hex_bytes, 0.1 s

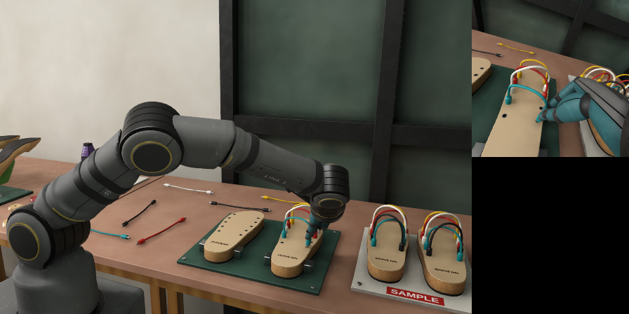R 164 381 776, -33 89 31, 68 0 73, 0, tips 13 34 106, 13 46 106, 5 38 53. Base. Camera 454, 0 26 97, 100 1 0

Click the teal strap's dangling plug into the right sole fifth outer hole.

8077FA80C800800800FFF7F47D08247F1830826800800800800800800
